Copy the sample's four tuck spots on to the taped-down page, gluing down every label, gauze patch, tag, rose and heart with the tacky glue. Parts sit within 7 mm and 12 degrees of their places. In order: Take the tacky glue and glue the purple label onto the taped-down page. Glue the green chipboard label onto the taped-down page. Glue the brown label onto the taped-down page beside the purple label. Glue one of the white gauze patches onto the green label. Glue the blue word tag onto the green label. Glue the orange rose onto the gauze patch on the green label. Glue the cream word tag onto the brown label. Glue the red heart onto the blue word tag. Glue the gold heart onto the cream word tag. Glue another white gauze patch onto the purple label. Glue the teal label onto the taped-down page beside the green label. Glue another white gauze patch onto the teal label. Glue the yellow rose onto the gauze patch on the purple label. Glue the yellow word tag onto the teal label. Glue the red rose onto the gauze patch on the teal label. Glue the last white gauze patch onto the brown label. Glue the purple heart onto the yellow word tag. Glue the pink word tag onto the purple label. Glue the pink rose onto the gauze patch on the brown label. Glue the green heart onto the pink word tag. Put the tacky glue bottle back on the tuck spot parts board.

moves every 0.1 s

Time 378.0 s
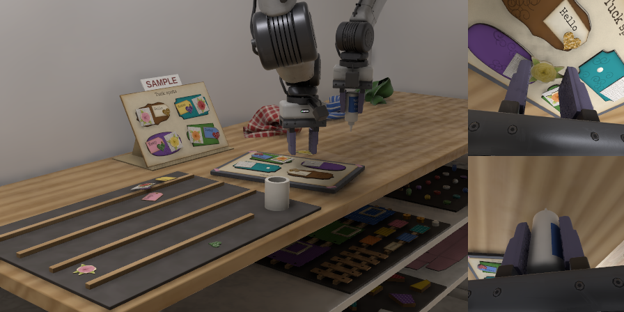C515 R573582673500600500598500478031e607476718 L539595623502600497401501489035e522523548

L514518522500498500500
L505515507
L501511502
L499507500
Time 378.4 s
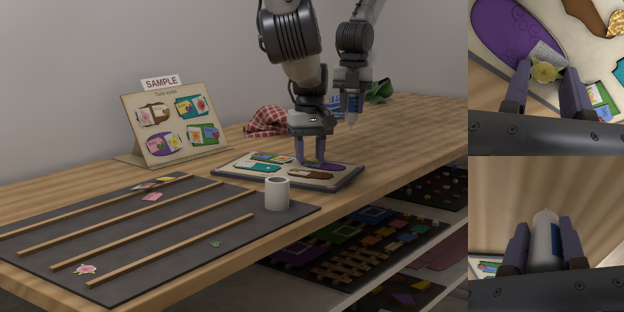C515 R573582673500600500598500478031e607476718 L543601629502600497401501487035e524522557

L500505499
hold
hold
L500500500
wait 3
L500500500500500500510
L500500500500500500507
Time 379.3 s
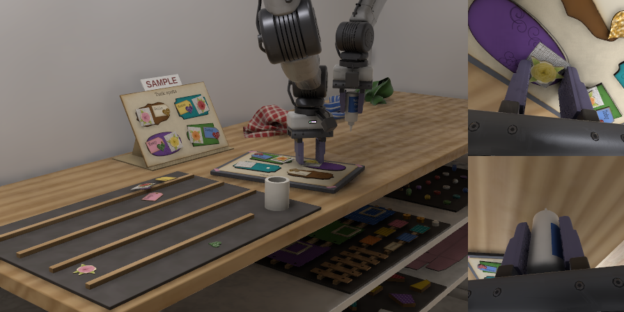C515 R573582673500600500598500478031e607476718 L543602629502600497401501487035e524522558

hold
hold
hold
L500496500
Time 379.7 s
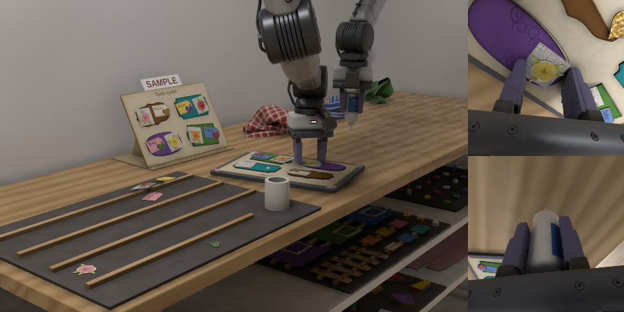C515 R573582673500600500598500478031e607476718 L543602629502600497401501487043e524522558

L499491500
L494486497499498500500
L486483494499496499500
L469483489499493499500
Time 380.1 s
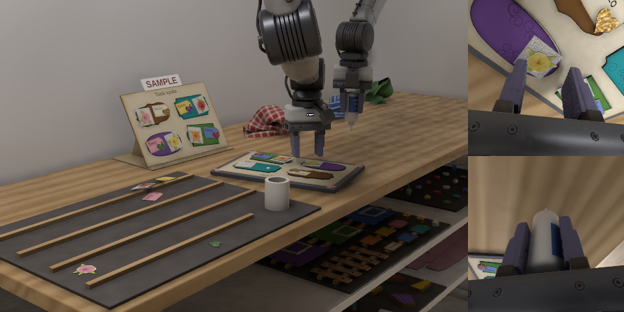C515 R573582673500600500598500478031e607476718 L540597628502600497401502484042e524522554

L452485484498490498500
L441489480497488498500
L438492480497488498500
L439495480498488499500
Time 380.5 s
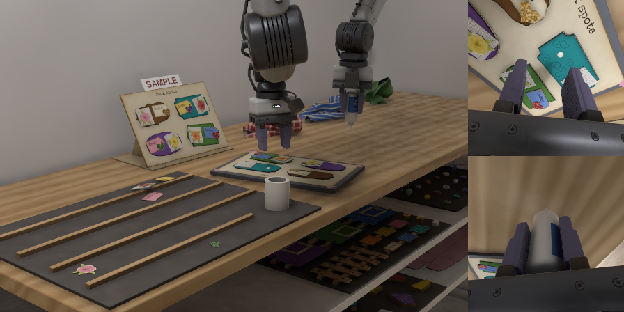C515 R573582673500600500598500478031e607476718 L519592621506600494405504470042e516524544

L438497479498488499500
L439499478497488499500
L438500479497488499500
L439502480497488499500
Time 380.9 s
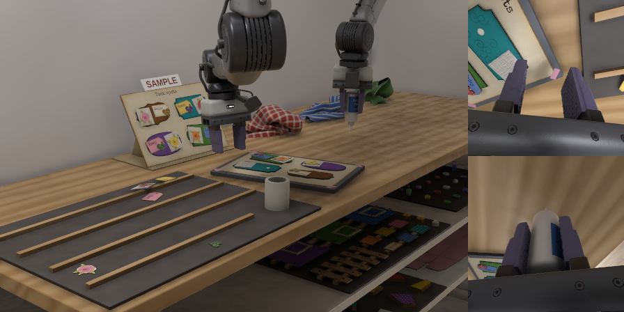C515 R573582673500600500598500478031e607476718 L494591612509599492411504454042e506525538

L439504480497488498500
L441508480497488498500
L443511481497488499500
L457513485497491500500
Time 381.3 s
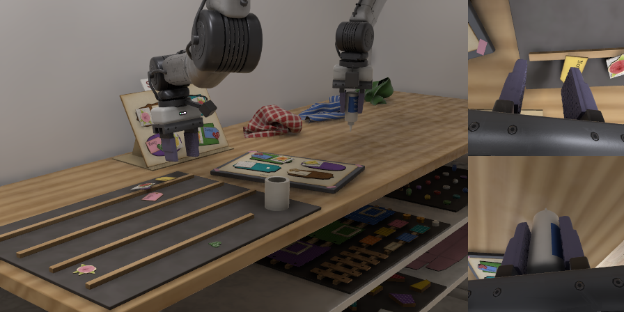C515 R573582673500600500598500478031e607476718 L469594604513599490421504439042e495524537

L473513490498494500500
L489510496499497500500
hold
hold
